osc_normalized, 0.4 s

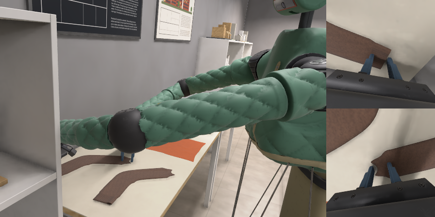R 692 -190 13, 5 0 -100, 99 10 5, 38. L 981 1 15, 14 -10 -99, 36 93 -5, 38. Base. Camera 494 932 618, 3 -96 -28, -99 -6 8

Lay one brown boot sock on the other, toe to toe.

[0.036, 0.001, -0.002, -0.005, -0.008, -0.002, 0.49, -0.023, -0.035, 0.005, 0.001, -0.001, 0.004, 0.49, 0.000, 0.000, 0.000]
